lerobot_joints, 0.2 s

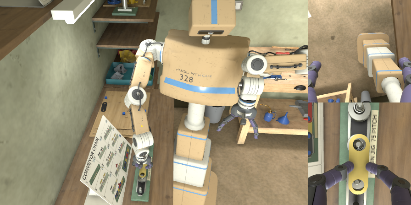R joints 70 2 -115 39 -72 13 28, 379 -213 77, -26 -6 -96, -21 98 0, 19, tips 0 -17 146, 0 18 146. L joints 127 26 -103 108 -83 32 -100, 357 202 444, 0 0 -100, 0 -100 0, 126, tips 0 75 146, 0 -74 147. Torso joints 713. Base. Camera 1121 74 1160, -75 -23 -63, -28 96 0
{"right_j1.pos": 70.0, "right_j2.pos": 2.3, "right_j3.pos": -115.3, "right_j4.pos": 38.5, "right_j5.pos": -71.5, "right_j6.pos": 13.4, "right_j7.pos": 27.9, "right_grip.pos": 15, "right_thumb_x.pos": 0.0, "right_thumb_y.pos": -17.4, "right_thumb_z.pos": 145.5, "right_index_x.pos": 0.0, "right_index_y.pos": 17.8, "right_index_z.pos": 146.3, "left_j1.pos": 126.8, "left_j2.pos": 25.8, "left_j3.pos": -103.4, "left_j4.pos": 107.8, "left_j5.pos": -83.2, "left_j6.pos": 32.1, "left_j7.pos": -100.0, "left_grip.pos": 100, "left_thumb_x.pos": 0.0, "left_thumb_y.pos": 74.6, "left_thumb_z.pos": 146.0, "left_index_x.pos": 0.0, "left_index_y.pos": -74.1, "left_index_z.pos": 146.5, "t1.pos": 712.8, "forward.pos": 0.0, "left.pos": 0.0, "turn_left.pos": 0.0}

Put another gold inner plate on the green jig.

{"right_j1.pos": 70.1, "right_j2.pos": 2.4, "right_j3.pos": -115.2, "right_j4.pos": 38.8, "right_j5.pos": -71.5, "right_j6.pos": 13.2, "right_j7.pos": 28.0, "right_grip.pos": 3, "right_thumb_x.pos": 0.0, "right_thumb_y.pos": 4.0, "right_thumb_z.pos": 135.1, "right_index_x.pos": 0.0, "right_index_y.pos": -14.4, "right_index_z.pos": 129.2, "left_j1.pos": 126.8, "left_j2.pos": 25.8, "left_j3.pos": -103.4, "left_j4.pos": 107.8, "left_j5.pos": -83.2, "left_j6.pos": 32.1, "left_j7.pos": -100.0, "left_grip.pos": 100, "left_thumb_x.pos": 0.0, "left_thumb_y.pos": 74.6, "left_thumb_z.pos": 146.0, "left_index_x.pos": 0.0, "left_index_y.pos": -74.1, "left_index_z.pos": 146.5, "t1.pos": 712.9, "forward.pos": 0.0, "left.pos": 0.0, "turn_left.pos": 0.0}
